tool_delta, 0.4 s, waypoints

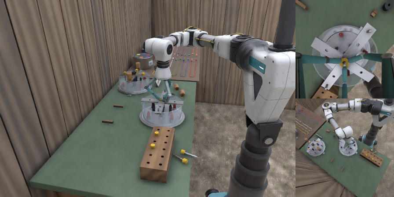R 62 542 1006, -2 100 0, 99 1 -13, 22, tips 0 -17 165, 16 9 166, -16 9 166. Base. Camera 625, -1 45 89, 100 2 0

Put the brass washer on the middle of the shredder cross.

R501500502500500500485t500509496i488494494m512494494 B500500500
